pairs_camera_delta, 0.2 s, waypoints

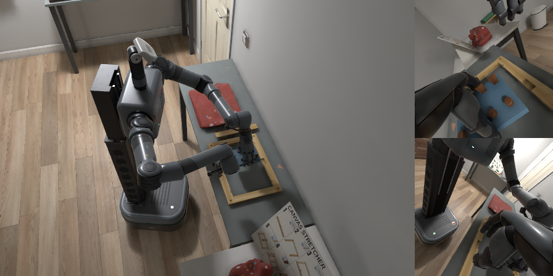R 49 154 1622, -2 60 80, -25 -77 58, 48, tips 16 15 123, 26 79 125, 6 79 125, -16 80 121. L 193 97 1792, -2 60 80, -27 -78 57, 96, tips 17 11 122, 29 -102 125, 6 -101 124, -17 -101 121. Base. Camera 1575, 2 -61 -79

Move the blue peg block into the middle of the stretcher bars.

R: position x=+0 y=+0 z=+0 grip=-1 index index_x=+0 index_y=+1 index_z=+0 middle middle_x=+0 middle_y=-1 middle_z=+0 ring ring_x=+0 ring_y=+0 ring_z=+0 | L: position x=+1 y=+27 z=+9 rotation rx=-0.2 ry=+0.1 rz=-0.3 grip=-15 thumb thumb_x=+2 thumb_y=-51 thumb_z=+1 index index_x=-1 index_y=+25 index_z=+3 middle middle_x=+0 middle_y=+19 middle_z=-1 ring ring_x=-1 ring_y=+8 ring_z=+1
